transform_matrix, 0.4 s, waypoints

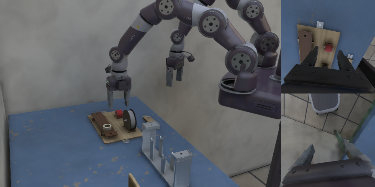R 413 -17 106, 0 0 -100, 0 100 0, 94. L 512 303 67, 1 0 -100, -53 -85 -1, 63. Base. Camera -167 1170 550, 51 -78 -37, -83 -56 3
right matrix: -1.000 0.000 -0.002 0.413 0.000 1.000 -0.002 -0.017 0.002 -0.002 -1.000 0.106; gripper: 0.094
left matrix: 0.848 -0.530 0.009 0.512 -0.530 -0.848 0.004 0.303 0.006 -0.009 -1.000 0.067; gripper: 0.063
base: 0.000 0.000 0.000

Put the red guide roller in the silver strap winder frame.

right matrix: -1.000 0.000 -0.001 0.413 0.000 1.000 -0.001 -0.017 0.001 -0.001 -1.000 0.106
left matrix: 0.839 -0.545 0.006 0.509 -0.545 -0.839 0.003 0.301 0.004 -0.005 -1.000 0.027
